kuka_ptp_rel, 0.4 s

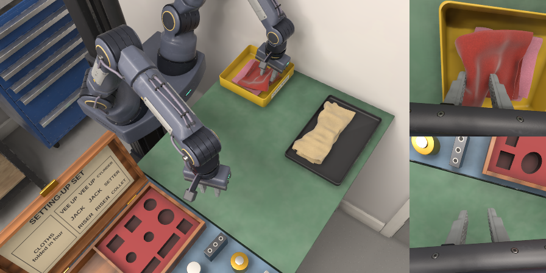R joints -25 42 -45 71 9 73 58, 559 -261 182, 0 0 -100, -94 -34 0, 30. L joints -6 29 -16 107 -17 53 -85, 401 267 64, -16 0 -99, -99 0 16, 34. Torso joints 525. Camera 889 -548 1091, -41 38 -83, 78 62 -10

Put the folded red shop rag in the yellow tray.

L: PTP_REL {A1 -0.24, A2 -0.29, A3 0.02, A4 -0.03, A5 -0.26, A6 -0.74, A7 0.32}
